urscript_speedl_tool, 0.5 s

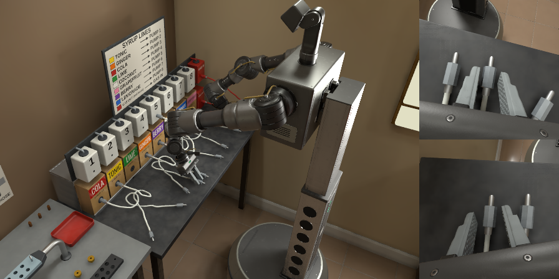R 180 1277 1760, 57 82 -1, -12 7 -99, 36. L -35 1278 1302, 54 80 -27, -45 0 -89, 27. Camera 1295, 1 62 78, 100 -1 0

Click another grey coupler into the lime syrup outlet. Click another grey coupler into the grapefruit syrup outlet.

speedl(in_tool([0.000, 0.000, 0.000, 0.00, 0.00, 0.00]), a=5) # right
rq_move(254) # right
speedl(in_tool([0.000, 0.000, 0.000, 0.00, 0.00, 0.00]), a=5) # left
rq_move(255) # left
